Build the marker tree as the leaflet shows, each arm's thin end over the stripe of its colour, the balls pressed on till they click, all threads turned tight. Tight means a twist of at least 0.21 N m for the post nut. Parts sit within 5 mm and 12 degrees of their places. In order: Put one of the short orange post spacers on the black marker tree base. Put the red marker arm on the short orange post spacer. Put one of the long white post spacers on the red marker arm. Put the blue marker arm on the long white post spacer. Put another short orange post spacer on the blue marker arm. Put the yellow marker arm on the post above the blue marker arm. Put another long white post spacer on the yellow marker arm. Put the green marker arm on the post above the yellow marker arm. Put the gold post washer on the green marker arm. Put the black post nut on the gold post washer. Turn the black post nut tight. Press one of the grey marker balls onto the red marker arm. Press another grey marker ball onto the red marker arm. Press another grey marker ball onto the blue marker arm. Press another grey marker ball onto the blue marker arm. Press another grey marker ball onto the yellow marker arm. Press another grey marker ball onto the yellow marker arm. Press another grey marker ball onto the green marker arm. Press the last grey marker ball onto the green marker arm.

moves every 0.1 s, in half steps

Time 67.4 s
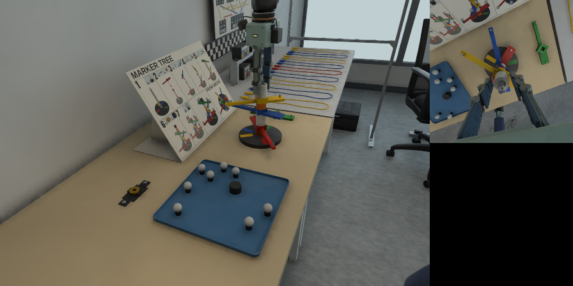C531 R531576459500600499557501582044e548483377

hold
hold
hold
R500488500
R500472500
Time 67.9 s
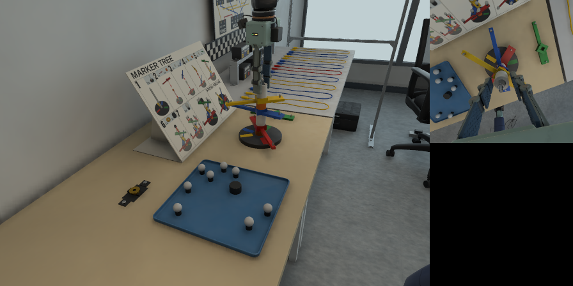C531 R530575459500600499557501582044e548482376

R500450500
R504434501500504500500
R516430503500512500500
R527438509500522500500
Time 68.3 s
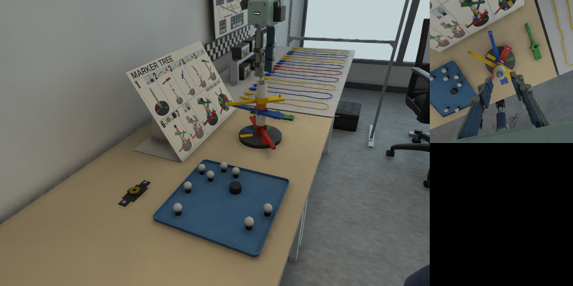C531 R533561459500600500563500578044e551477375

R545460522498530500500
R561484533498534500500
R567500536500528500500e520512528
R558504530500518500500e516512523
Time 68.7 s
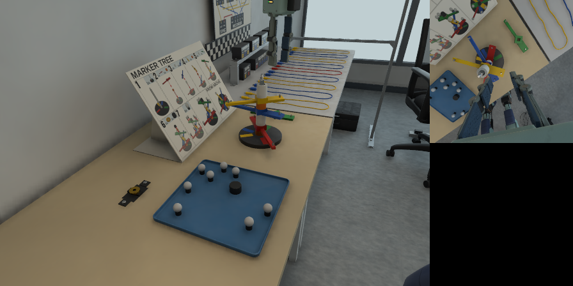C531 R545557466500600499578501563044e555478379

R543504524500510500500
R526502515
R513498506
hold
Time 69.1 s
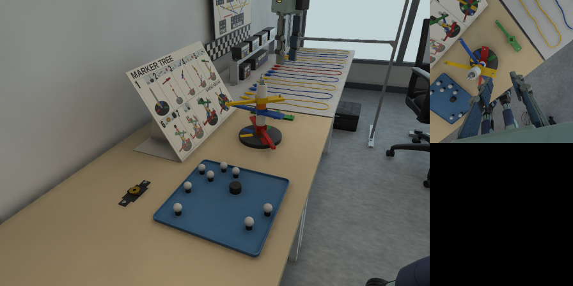C531 R550557469499600499580501561044e558479382

R500500500
hold
B501499500
B509496500
B523490500
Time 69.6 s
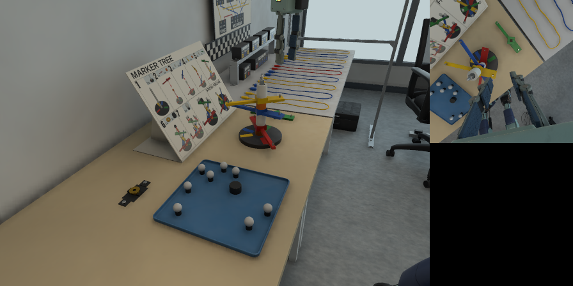C531 R549557471499600500580501561044e557479384

B537485500
B543482500
B541483500
B532486500
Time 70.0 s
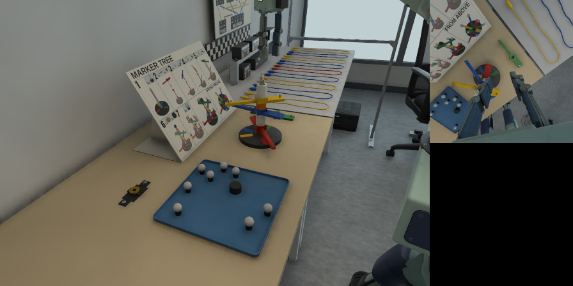C531 R539558488500600499580501561044e548479400

B518492500
hold
hold
hold
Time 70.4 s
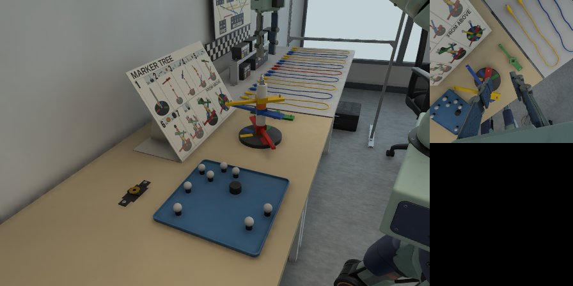C531 R538557490500600499580501561044e546479404

hold
hold
hold
R504510501
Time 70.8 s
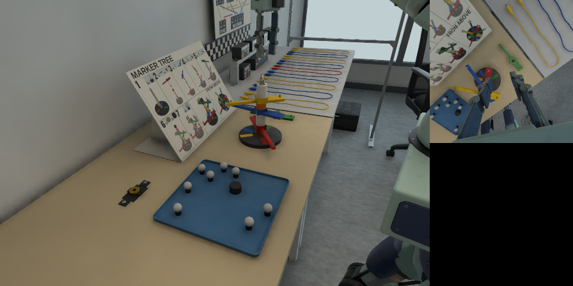C531 R538557491500600499580501561044e546479404

R508522503500496500500
R515540509500488500500
R520554512500476500500
R523562510500460500500
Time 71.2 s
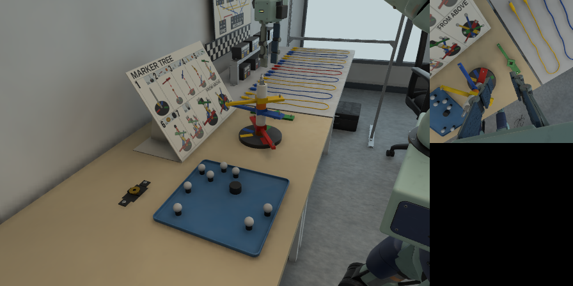C531 R542567492500600499571501571044e547481406

R521564510500448500500
R521560510502442500500
R519556509502440500500
R517556507500440500500e507522517
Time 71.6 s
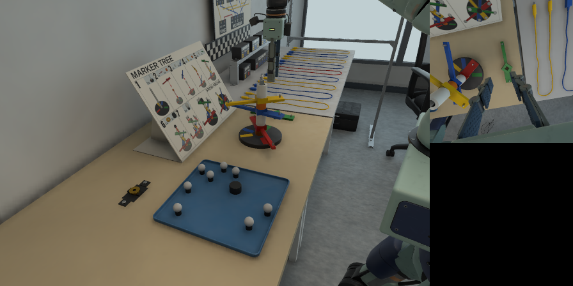C531 R546580494500600499533501594044e550485410

R517558509500440500500
R517558509502440500500
R517558507502442500500
R515564507500444500500
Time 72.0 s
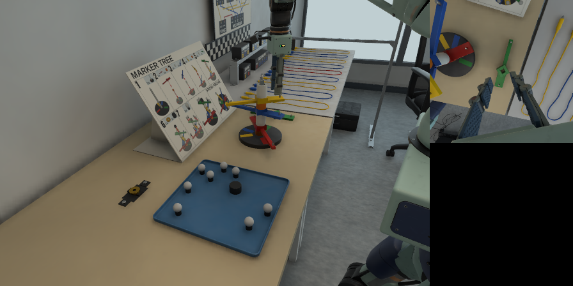C531 R549594496500600499489501599044e552490415

R511566506500452500500
R507560505502468500500
R506554501502484500500
R502540500500494500500
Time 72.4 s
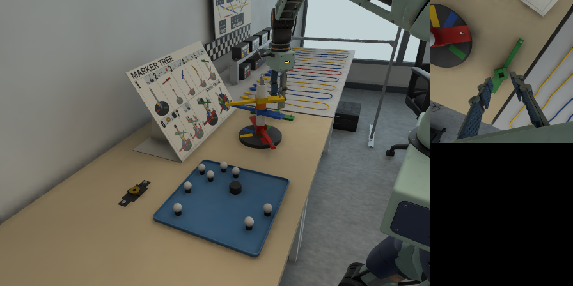C531 R551605497500600499469500595044e555496419

R500524500
R500510500
hold
hold
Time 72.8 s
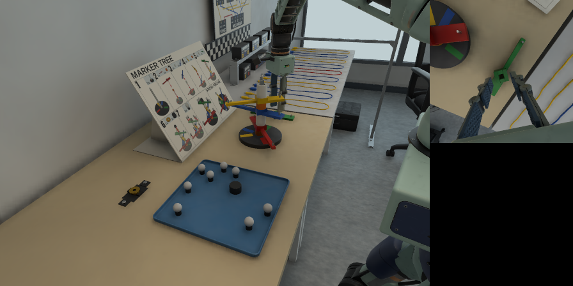C531 R551609497500600499468501595044e555498419

R500512500
R500524500
R500528502
R500520502502500500500e494512501
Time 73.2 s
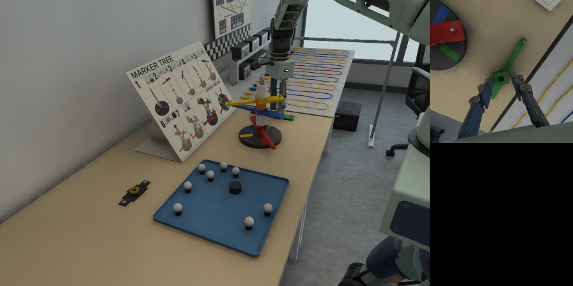C531 R551613497500600499468500595044e555501420

R500512498e492508501
R500506498
hold
R500500502
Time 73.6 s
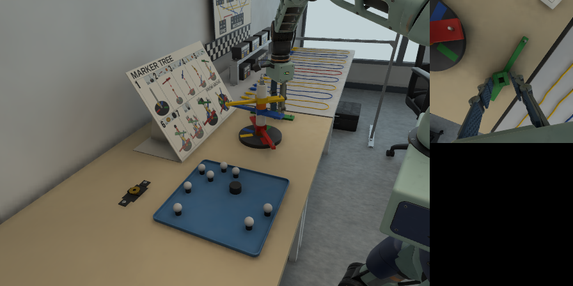C531 R551614497499600500468500595044e554502420

R500500502500500500477
R500500500
hold
hold
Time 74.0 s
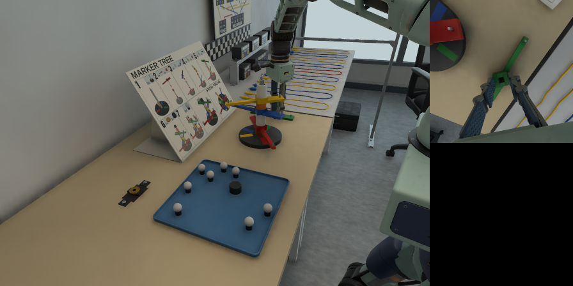C531 R551614497500600500468500595032e554502420

hold
R500500500
hold
hold
R500488500
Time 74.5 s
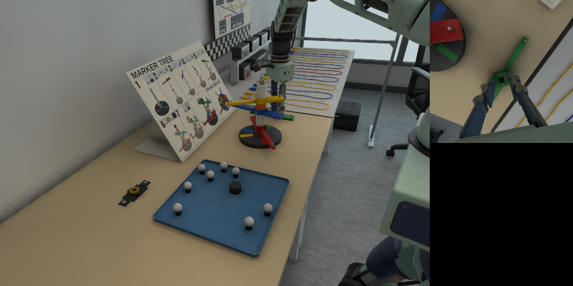C531 R551614497500600500468500595031e554502420

R500472498500502500500
R497448491500510500500
R497428483498520500500
R491406470498538500500
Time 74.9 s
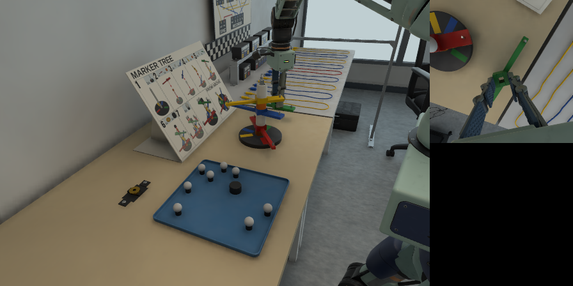C531 R551601494499600500480500598031e553494417

R489394456498554498500
R487396449498562498500e470426438
R485402449498564500500e470436438
R485406449498564500500
